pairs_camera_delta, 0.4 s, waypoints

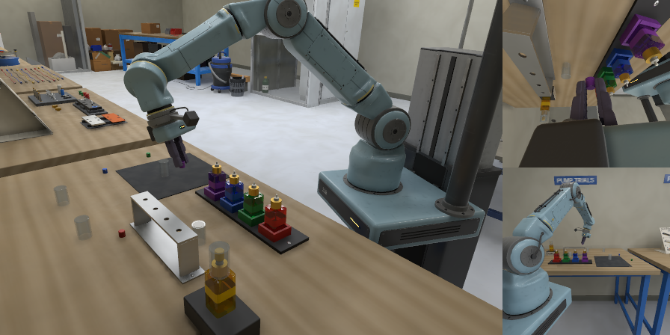R -164 -15 800, 30 93 23, 44 -35 83, 12. Base. Camera 448, 2 -92 -40

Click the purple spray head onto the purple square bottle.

position x=+63 y=-26 z=+64 rotation rx=+1.2 ry=-38.6 rz=-17.1 grip=-5 | base forward=+0 left=+0 turn_left=+0.0
